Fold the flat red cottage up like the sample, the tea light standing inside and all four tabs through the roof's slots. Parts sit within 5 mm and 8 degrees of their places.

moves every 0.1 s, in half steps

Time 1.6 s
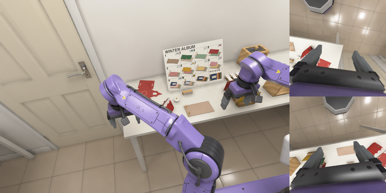C547 R579641360500600500401500484094e649611322 L458638343500600500401500484094e521603291

hold
R500496500 L500496500
R500484500e500484500 L500484500e500484500
R500468500e500468500 L500468500e500468500
R500450500e500452500 L500450498e500452500
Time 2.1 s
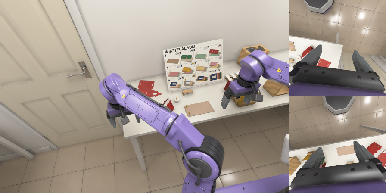C547 R579639360500600500401500484094e649609322 L458636343500600500401500484094e521601291

R500438498e497444497 L500438498e497444497
R500434500e497442497 L500434498e495444497
R500438500e497444497 L500438500e496444499
R500444500e500446500 L500444500e500446500
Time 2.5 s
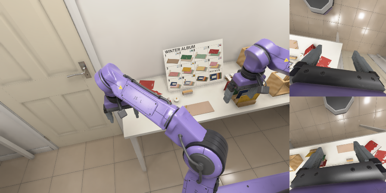C547 R579629360500600500401500484094e649600322 L458626343500600500401500484094e520592290

R500446500e500446500 L500446502e500446500
R500448500e502446500 L500448500e500446500
R500448500e500446500 L500448500e500446500
R500448500e502446500 L500448500e502446500
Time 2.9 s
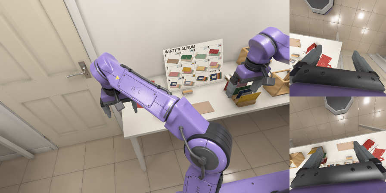C547 R579620360500600500401500484094e649591322 L458617343500600500401500484094e520583290

R500448500e502446500 L500446500e502446500
R500454500e503448503 L500452500e503446503
R500466500e505458503 L500466500e505456503
hold
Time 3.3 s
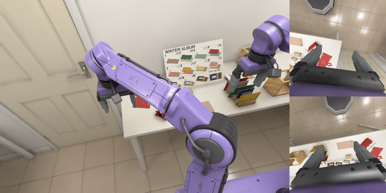C547 R579613360500600500401500484094e649582322 L458610343500600500401500484094e521574291

hold
hold
L500498500
R500498498
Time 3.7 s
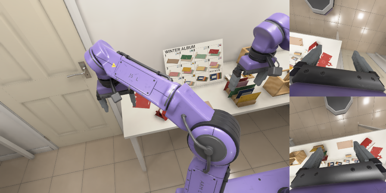C547 R579611360500600500401500484094e649581322 L458608343500600500401500484094e521573291

hold
hold
R500500502
R499504506502502498500
R499508512507506497500
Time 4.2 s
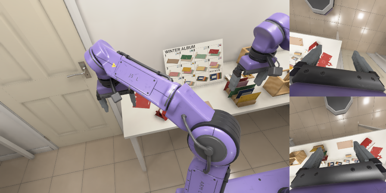C547 R579611360500600500401500484094e649581322 L458608343500600500401500484094e521573291

R500512518513510495500
R498518528518514494500
R496522536524518493500e494504509
R492526543528522492500e493506511
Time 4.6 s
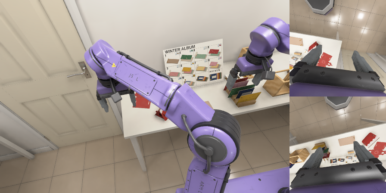C547 R578613363503600507401504490094e648581322 L458608343500600500401500484094e521573291

R490526551536524494500e493506513
R487528559542526495500e491506510
R482526563547528500500e489506512
R475524566552526504500e487508511
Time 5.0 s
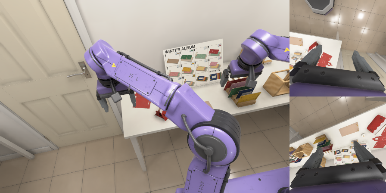C547 R576619373509595529401508507094e647582325 L458608343500600500401500484094e521573291

R466518568557524509500e489508514
R456512568562520516500
R444504567564516525500
R428496564566508535500
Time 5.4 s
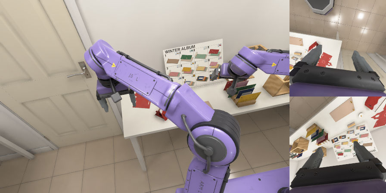C547 R571621383510583554402498520094e645583327 L458608343500600500401500484094e521573291

R413484556566500544500e492512517
R397472546566488554500e497512514
R384456531562474563500e503512513
R372440512556458570500e513516513
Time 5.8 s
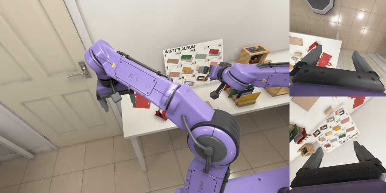C547 R554618393488554583408463511094e643585330 L458608343500600500401500484094e521573291

R371426489549444573500e522516511
R376420466540432568500e531518509
R390422442531424560500e538518506
R409430420522418548500e544520506
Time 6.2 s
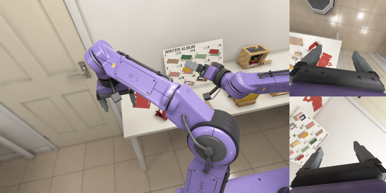C547 R534605390444519581433433470094e647588331 L458608343500600500401500484094e521573291

R426448399515414534500e549520503
R446470383510412521500e549520501
R465496373504412509500e549522501
R487526368499416494500e547524500
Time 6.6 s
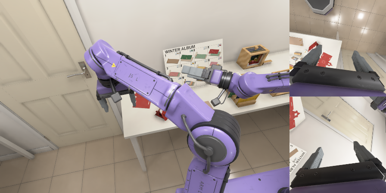C547 R523599372411503546466427440094e654591331 L458608343500600500401500484094e521573291

R507554368494420480500e548524498
R528578375491426465500e546524498
R546598387492434455500e542522495
R567616404492444445500e540522495
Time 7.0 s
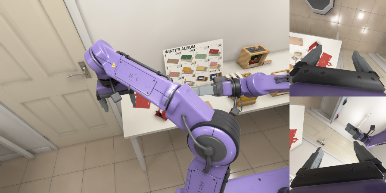C547 R526609351402518505484428432094e661594331 L458608343500600500401500484094e521573291

R583628424494456437500e538522494
R597632444497466432500e536522494
R609630463500476428500e532520493
R617626481503484425500e530520494
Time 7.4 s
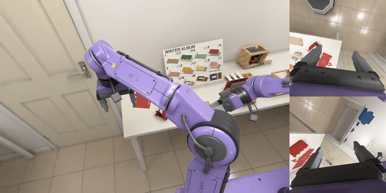C547 R540630340416551483474434430094e668598330 L458608343500600500401500484094e521573291

R621616499507494426500e526518494
R623604511510500428500e524516495
R620590523515506434500e522514493
R616576532518510438500e518512494
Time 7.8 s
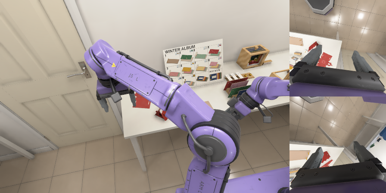C547 R560648341443581485452452426094e673601329 L458608343500600500401500484094e521573291

R609562537519512443500e515512495
R600548539520514449500e513510495
R590536539520516455500e511508496
R579528538521516462500e509508496
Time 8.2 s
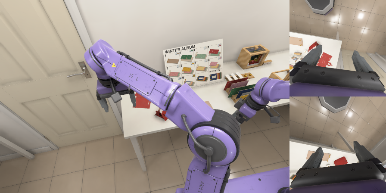C547 R576658347468595498436477427094e675603328 L458608343500600500401500484094e521573291

R568518536520514468500e509506496
R556512531516512473500e507506497
R544506524513510478500e504504499
R531504517509508486500
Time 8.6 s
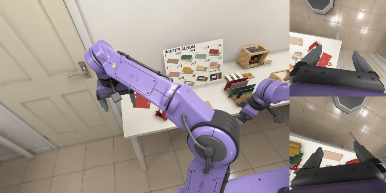C547 R587660352484598509428495431094e677605327 L458608343500600500401500484094e521573291

R518502510506504491500
hold
hold
hold
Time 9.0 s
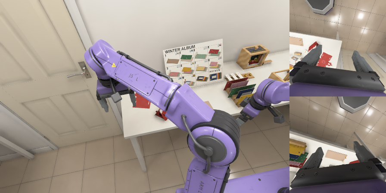C547 R589661354488599512427500432094e677605327 L458608343500600500401500484094e521573291

R500500500
L500504500
L502514502496500499500
L504532509490498498500e490500508
L507556514483498494500e481502512
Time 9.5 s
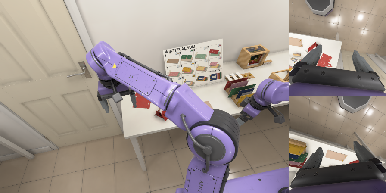C547 R589660354488599512427500432094e677605327 L458610343500600498401500484094e521573291

L512580519477498493500e472502516
L517602522469500493500e467506521
L528620523464502494500e460508524
L540634523462506496500e453512528
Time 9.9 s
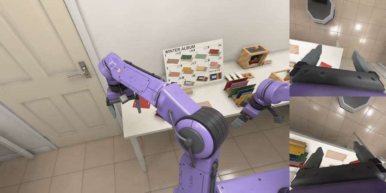C547 R589661354488599512427500432094e677605327 L461628347505598479401501483094e515574295

L552642522462510497500e450516530
L565646521463516500500e446518531
L576644519467520503500e442520530
L588636518473526502500e440524529
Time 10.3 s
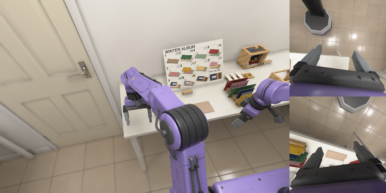C547 R589660354488599512427500432094e677605327 L472652350502591459400498492094e507577300

L600624521483530504500e439526527
L612610523493534503500e437528523
L621592527504536501500e438528521
L626572533515536499500e439528517
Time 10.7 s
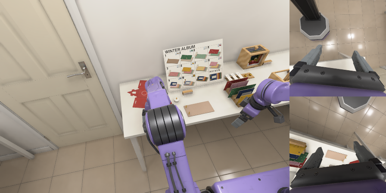C547 R589661354488599512427500432094e677605327 L490671354492589455401496511094e497582304

L629550537524534495500e440528513
L628528541532532493500e442528510
L626508543536528488500e445528506
L618492541538522484500e448526503
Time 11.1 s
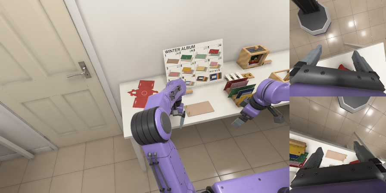C547 R589661354488599512427500432094e677605327 L511676361488595472404496529094e488586307

L606478540539516482500e452524502
L592470535537512482500e459520499
L577466532532510485500e466518498
L562466524528508486500e474516498
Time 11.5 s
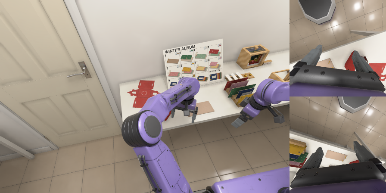C547 R589661354488599512427500432094e677605327 L526671367496600493406499535094e481590307

L543472518521504488500e480512498
L526482510e486506497
hold
hold
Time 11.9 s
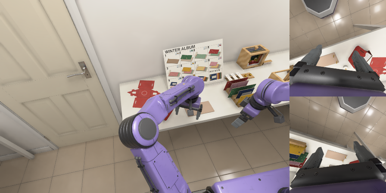C547 R589660354488599512427500432094e677605327 L531668368500600500407500536094e478591306

hold
hold
L500500500 B501500504
B505500515
B510500529
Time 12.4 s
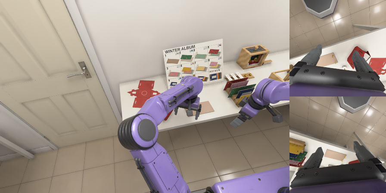C547 R588660354488598512428500431094e676605329 L529668368500600500406500535094e478591306

L495502503 B514501543
B518501554
R496500501 B521501564
B524502571
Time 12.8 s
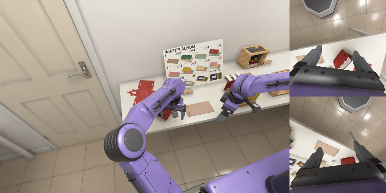C547 R568661363486599510441500419094e662605350 L508668367500600500402500518094e469591298

L498500498 B525502577
B526502578
B526502577
B526502575
